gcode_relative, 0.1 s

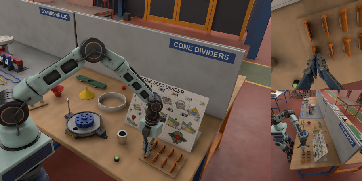R 423 -365 891, -10 0 -99, 0 -100 0, 2. Base. Camera -275 -724 1714, 72 46 -52, 56 -83 5

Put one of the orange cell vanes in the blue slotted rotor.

G91 G1 X0.0 Y0.0 Z3.0 A0.0 B0.0 C0.0 S0.2
